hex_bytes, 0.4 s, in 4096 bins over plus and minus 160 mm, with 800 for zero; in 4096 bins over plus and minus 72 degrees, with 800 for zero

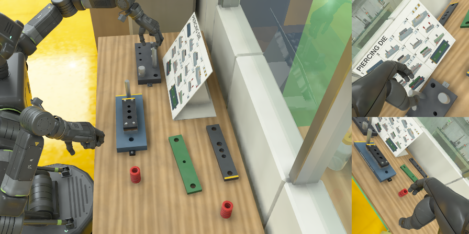R -277 919 704, 0 100 -1, 87 0 50, 68, tips 15 5 125, 24 88 125, 6 88 125, -10 40 66, -21 39 59. L -101 976 1326, 0 100 -1, -97 0 26, 42, tips 15 -18 124, 24 -75 125, 6 -75 126, -10 -39 64, -22 -39 59. Base. Camera 1163, 1 74 67, 100 -1 0

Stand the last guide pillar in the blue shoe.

80080080080080080049F8008008008008008008008008008008008008008008006C87C78D27FB8098018EC8008008008008008008008008008017EE8207FB806812800800800
